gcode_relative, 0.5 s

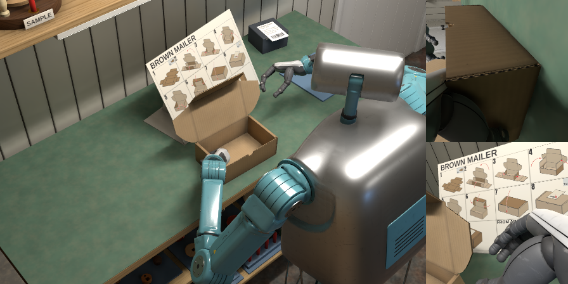R 554 -206 912, -12 82 -56, 99 14 0, 36, tips 15 21 125, 21 72 125, 5 72 125. L 517 105 810, 76 4 -64, -8 100 -2, 4, tips 9 -36 123, 19 -54 124, 4 -56 124. Base. Camera -526 964 2197, 55 -47 -69, -65 -76 -1

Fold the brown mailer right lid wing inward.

T1 G91 G1 X51.8 Y24.2 Z-15.6 A6.0 B17.4 C-0.8 S35.7
T2 G91 G1 X0.0 Y0.0 Z0.0 A0.0 B0.0 C0.0 S0.0
